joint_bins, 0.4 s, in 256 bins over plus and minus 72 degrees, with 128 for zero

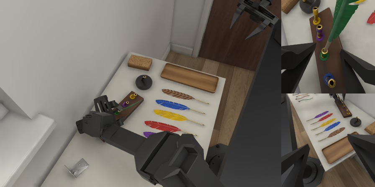R joints 40 -14 132 68 25 85, 310 -150 258, 29 77 -57, 96 -23 17, 66. L joints 6 48 73 51 61 24, 588 273 62, 5 -69 -72, -69 50 -52, 42. Camera 291 568 754, 32 -49 -81, -86 -51 -3

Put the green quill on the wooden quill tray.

128 128 128 128 128 128 255 128 128 128 128 128 128 0
